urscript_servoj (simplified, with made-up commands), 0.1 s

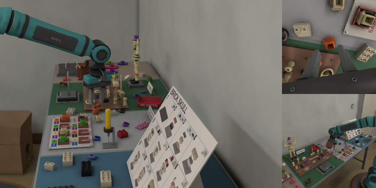R joints -23 -5 118 7 69 -101, 519 222 62, -7 10 -99, -86 -52 1, 37. Base. Camera 591 -1406 641, 7 94 -32, 100 -7 0
servoj([-0.3991, -0.0949, 2.0634, 0.1294, 1.1965, -1.7620])
rq_move(169)
set_base([0.000, 0.000, 0.0000])

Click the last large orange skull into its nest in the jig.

servoj([-0.3998, -0.0915, 2.0719, 0.1298, 1.1844, -1.7628])
